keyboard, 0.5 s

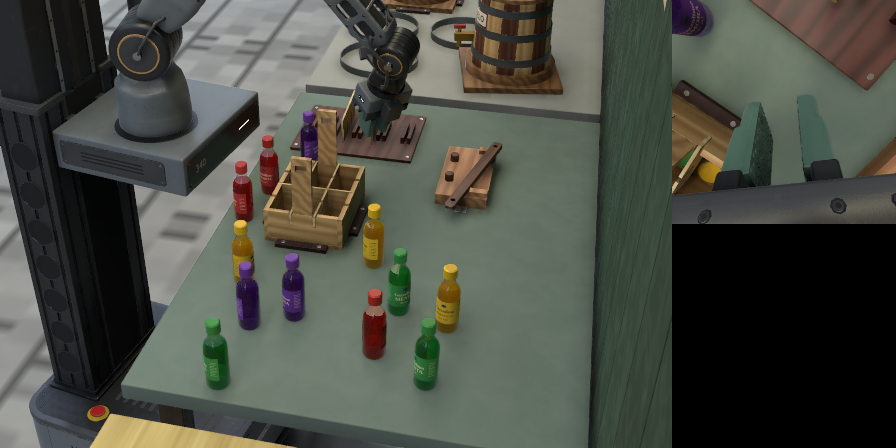R 66 879 1642, -20 93 32, 85 0 52, 22. Base. Camera 993, 0 56 83, 100 1 0

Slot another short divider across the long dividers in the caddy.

> d6 r2 w83 k3 e21 l1
